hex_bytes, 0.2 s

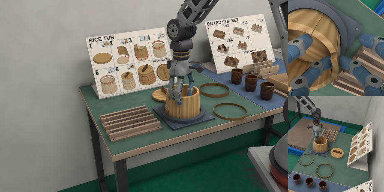R 116 448 909, -1 100 -2, -56 -2 -82, 63, tips 19 -39 147, 18 39 146, -18 10 146, -18 -10 147. Camera 562, -2 44 90, 100 5 0

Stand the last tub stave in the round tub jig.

8008008698008008007F7800800800800800800800800800800800800
